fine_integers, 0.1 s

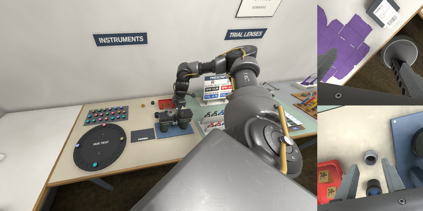R 437 -486 918, -1 0 -100, -88 48 1, 40. L 372 528 1269, 0 0 -100, 0 -100 0, 110. Base. Head -39 44. Camera 114 -52 1464, 56 -45 -70, -63 -78 0
43663,-48633,91762,15942,-27016,-64,3990,37187,52837,126925,31416,1,1,11000,0,0,0,-6790,7686

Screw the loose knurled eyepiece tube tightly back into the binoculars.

43665,-48590,91434,15954,-27055,-43,3990,37158,52862,126893,31412,0,2,11000,1,3,0,-6785,7686
